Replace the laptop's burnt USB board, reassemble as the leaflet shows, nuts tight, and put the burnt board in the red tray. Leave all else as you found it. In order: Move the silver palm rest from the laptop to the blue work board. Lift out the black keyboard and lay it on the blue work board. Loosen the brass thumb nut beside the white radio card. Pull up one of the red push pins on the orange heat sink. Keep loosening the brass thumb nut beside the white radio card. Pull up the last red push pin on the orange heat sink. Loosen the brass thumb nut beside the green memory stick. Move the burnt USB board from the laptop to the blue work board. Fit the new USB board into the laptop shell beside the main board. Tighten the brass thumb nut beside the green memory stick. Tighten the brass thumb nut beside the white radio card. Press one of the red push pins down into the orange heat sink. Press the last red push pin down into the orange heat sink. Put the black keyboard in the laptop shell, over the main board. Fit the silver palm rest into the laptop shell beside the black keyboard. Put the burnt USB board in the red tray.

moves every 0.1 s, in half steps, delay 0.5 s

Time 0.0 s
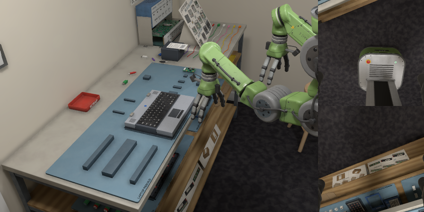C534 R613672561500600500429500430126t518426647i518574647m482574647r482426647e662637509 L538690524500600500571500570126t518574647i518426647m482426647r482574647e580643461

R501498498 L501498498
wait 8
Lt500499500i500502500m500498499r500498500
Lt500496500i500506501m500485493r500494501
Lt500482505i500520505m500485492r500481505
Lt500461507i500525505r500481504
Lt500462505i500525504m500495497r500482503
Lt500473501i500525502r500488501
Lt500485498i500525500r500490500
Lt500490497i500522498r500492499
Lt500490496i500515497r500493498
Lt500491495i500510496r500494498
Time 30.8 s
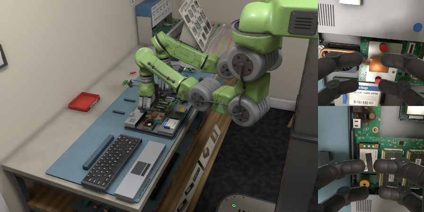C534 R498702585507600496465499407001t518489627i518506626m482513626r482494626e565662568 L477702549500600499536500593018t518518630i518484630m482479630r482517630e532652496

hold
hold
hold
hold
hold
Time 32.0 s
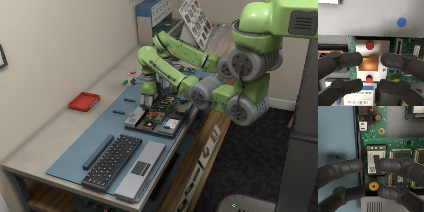C534 R499704587508600496460500408015t518484631i518515631m482515630r482485630e565663568 L479702552502600499540500592019t518518631i518483631m482483630r482517630e532652498

R485502481 L499514497496500487500
R486498488 L502518496
R490496502 L504516497
R495496506 L503510499
Rr500501500
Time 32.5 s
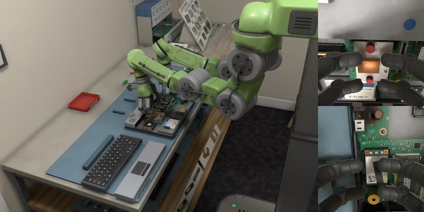C534 R499711587509600496460500408015t518484631i518515631m482515630r482485630e566665568 L479706551521597490540501592019t518518631i518483631m482483630r482517630e522646504

R496498503
Rr500503499
hold
L502500496
Rr500504499
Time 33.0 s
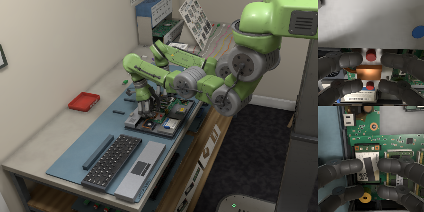C534 R496712585509600496459500409015t518484631i518515631m482515630r482483631e564665568 L479710551527596488540500592019t518518631i518483631m482483630r482517630e519646506

R493498501 Lt500494500i500505500m500505500r500495500
R483498503r500505499
R483498507r500506498 Li500505500r500495500
R491498513r500507497 Lt500497500i500501500m500505500r500495500
R503498517r500507497 Lt500497500m500505500r500495500
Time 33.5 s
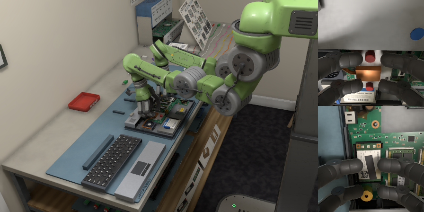C534 R496712586509600496459500409015t518484631i518515631m482515630r482482631e563665568 L479710551527596488540500592019t518518631i518483631m482483630r482517630e519646506

R510498516r500506497 Lt500502500i500499500r500495500
R517498511r500501500 Lm500505500r500495500
R524498505r500498501 Lm500505500r500495500
R529500501r500496502 Lt500495498i500507497m500505497r500494497
R530502504m500494499r500497501 Lt500486493i500519489m500516488r500484487
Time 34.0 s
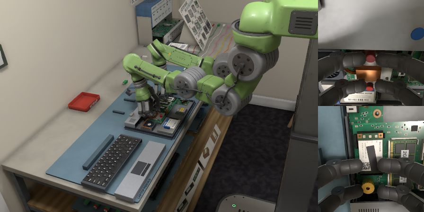C534 R493712588509600496459500409015t518484631i518515631m482515630r482483631e561664569 L479710551527596488540500592010t518512631i518487631m482488630r482512631e519646506

R521504499m500492499 L503500499503500508500t500480486i500527479m500525477r500475476
R507502486m500492498 L503502499508500520500t500481486i500526479m500525478r500475477
R494500472m500494498 L503502499512500529500t501483489i500524484m500521485r500478484
R487498469m500499499 L503500499514500530500t501486491i500521487m500518488r500481487
R484498478m500502500 L503496499513500527500t501484489i500524484m500521485r500479484
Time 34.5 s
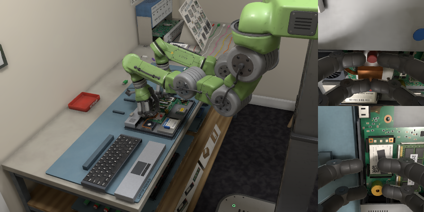C534 R497711590508600496460500408015t518484631i518515631m482521632r482486630e564665569 L479710551527596489540500592011t518513630i518487630m482493631r482506631e519646506

R486498497 L501496498509500522500t500484488i500524482
R487500509 L500498500507500517500t500485489i500523483m500520486r500480486
R479498510 L500498500506500514500t500484487i500524480m500521484r500479484
R478498513 L500498500504500509500t499485488i500523482m500520486r500480486
R489500517 L500498500502500505500t499483486i500525479m500522483r500477483
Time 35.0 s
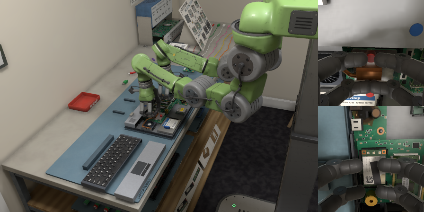C534 R498712586509600497460500408015t518484631i518515631m482513630r482485631e565666567 L479711551509600496540500592006t519510631i518488631m482495628r482505629e529654500

R500500513r500505498 Lt499481484i500528476m500525480r500475480
Lt501479482i500530472m500527477r500473476
Rr500501500
Lt501479484i500530474m500527479r500473478
Lt499481486i500528478m500524482r500475482
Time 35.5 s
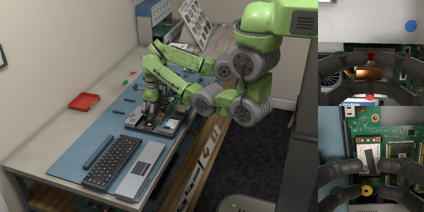C534 R494711587509600496459500409015t518484631i518515631m482515630r482481632e561664569 L479710551494600503540500592006t519510631i518489631m482495628r482505629e535659495

R503500504 Lt499489493i500516490m500514492r500486492
R508500511 Lt500500499i500501500m500501500r500499500
R517500511 Lt500501500i500499500m500500499r500501500
R524500505 Lt500502499i500498499m500499499r500502499
R528500503 Lt500503500i500497500m500499499r500502499
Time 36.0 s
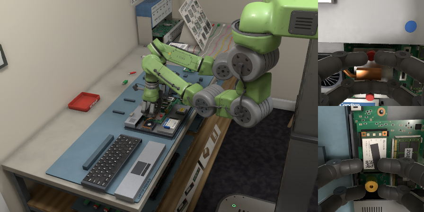C534 R494712589509600496460500408015t518484631i518515631m482516630r482485631e561664569 L479710551493600503540500592006t520510631i518489631m482495628r482505629e536659494

R527502505m500493499 Lt500503500i500496500m500498500r500502500
R521502499m500492498 Lt500508500i500494500m500491501r500509501
R508500484m500491498 L502500501t499506499i500496499m500491501r500510501
R494498472m500493498 L502496501t499502499m500490501r500511501
R484498470m500499500 L501486498m500493502r500509502
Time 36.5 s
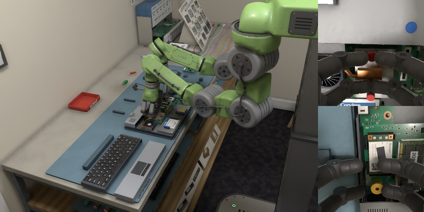C534 R496711590508600496460500408015t518484631i518515631m482521632r482485631e563665570 L478710551493600503540500592007t519512631i518488631m482493629r482507629e536659494

R481498479m500502500 L504480496502500501500m500496501r500503501
R487498495 L515482492m500500501r500500501
R488498505 L530490486501500503500m500501500r500498500
R479498510 L543498481503500504500r500498500
R478498513 L547504479503500504500
